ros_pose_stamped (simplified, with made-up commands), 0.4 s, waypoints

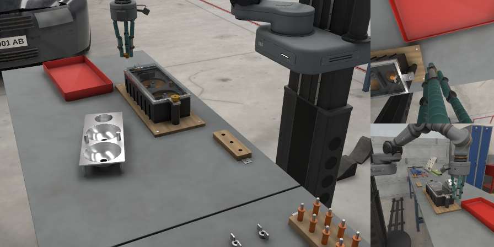R 491 -461 123, 0 1 -100, 57 -82 -1, 25. Base. Camera 946 1074 667, -37 -80 -48, -91 42 0
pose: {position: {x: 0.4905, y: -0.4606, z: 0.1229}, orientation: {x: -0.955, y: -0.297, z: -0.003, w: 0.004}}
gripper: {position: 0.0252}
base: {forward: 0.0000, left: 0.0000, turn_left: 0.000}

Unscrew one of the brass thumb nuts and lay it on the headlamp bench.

pose: {position: {x: 0.4933, y: -0.4646, z: 0.0367}, orientation: {x: -0.997, y: 0.080, z: -0.006, w: 0.000}}
gripper: {position: 0.0163}
